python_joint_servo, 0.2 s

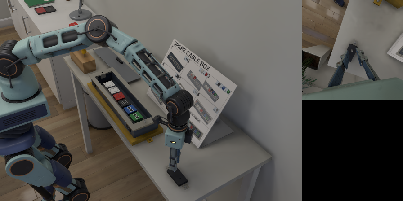R joints 29 67 -44 66 45 63 -25, 428 -490 63, -1 0 -100, 76 65 0, 28. Torso joints 385. Base. Camera -25 -1100 974, 39 67 -64, 87 -50 0
arm.servo_j([0.505, 1.169, -0.765, 1.155, 0.789, 1.106, -0.434])
arm.gripper.move(0.028)
torso.move(0.385)
base.move(0.000, 0.000, 0.000)

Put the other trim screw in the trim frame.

arm.servo_j([0.508, 1.175, -0.762, 1.151, 0.791, 1.101, -0.435])
